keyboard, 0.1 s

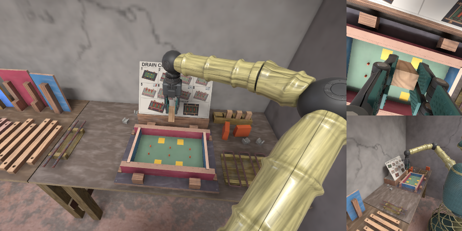R 7 497 611, 0 100 0, 100 0 -8, 30. Base. Camera 1492, 2 67 75, 100 -3 0

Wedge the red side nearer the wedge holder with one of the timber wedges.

> a22 f3 w9 x11
